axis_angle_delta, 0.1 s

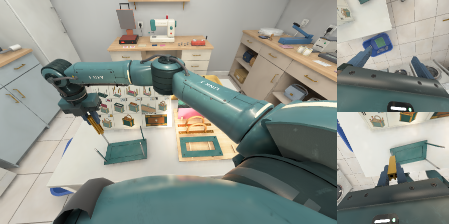R 520 70 209, 0 0 -100, -35 -94 0, 19. L 476 377 426, 0 0 -100, -61 79 0, 110. Base. Head -29 46. Camera 100 -39 585, 61 -34 -72, -49 -87 0

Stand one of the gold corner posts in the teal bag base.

right position: 0.0 0.0 -0.1; gripper: 0.0
head: 0.1 0.0
